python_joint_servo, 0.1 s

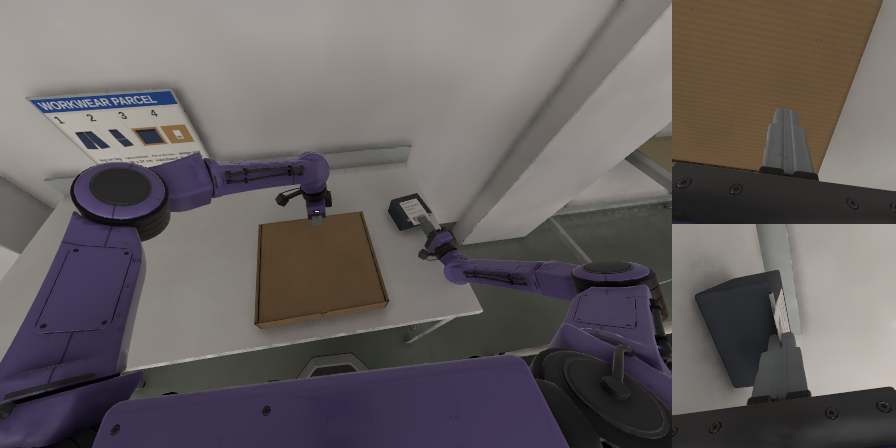R joints 63 62 59 83 -97 64 61, 579 -373 77, 97 23 -5, 5 1 100, 0. L joints 103 8 60 75 -46 -79 -6, 544 10 176, 0 0 -100, 100 5 0, 0. Torso joints 836. Base. Head -6 54. Camera 122 -7 742, 58 -6 -81, -10 -100 0
right.servo_j([1.096, 1.086, 1.033, 1.450, -1.701, 1.111, 1.060])
right.gripper.move(0.000)
left.servo_j([1.804, 0.141, 1.039, 1.301, -0.799, -1.387, -0.103])
left.gripper.move(0.000)
torso.move(0.836)
base.move(0.000, 0.000, 0.000)
head.move(-0.099, 0.949)

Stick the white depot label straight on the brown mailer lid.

right.servo_j([1.132, 1.128, 1.029, 1.508, -1.666, 1.041, 1.055])
left.servo_j([1.806, 0.143, 1.039, 1.305, -0.799, -1.387, -0.101])
head.move(-0.101, 0.949)
